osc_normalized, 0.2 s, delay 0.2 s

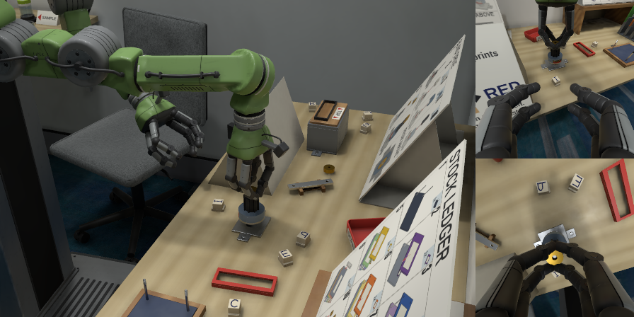R 640 -166 92, 0 0 -100, -43 -90 0, 0, tips 19 -4 145, 18 7 146, -18 4 145, -18 -7 146. L 463 -76 104, 73 -37 -58, -46 -89 0, 46, tips 18 31 147, 18 -31 147, -18 -31 147, -18 31 147. Base. Camera 900 -1093 741, -25 82 -51, 96 28 -3

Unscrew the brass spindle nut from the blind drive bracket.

[0.000, -0.001, -0.002, 0.001, 0.002, 0.603, 1.00, 0.000, 0.000, 0.000, 0.000, 0.000, 0.000, 0.000, 0.000, 0.000, 0.000, 0.000, 0.000, 0.000, 0.000, 0.000, 0.000, 0.000, 0.000, 0.27, 0.000, 0.000, 0.000, 0.000, 0.000, 0.000, 0.000, 0.000, 0.000, 0.000, 0.000, 0.000, 0.000, 0.000, 0.000]
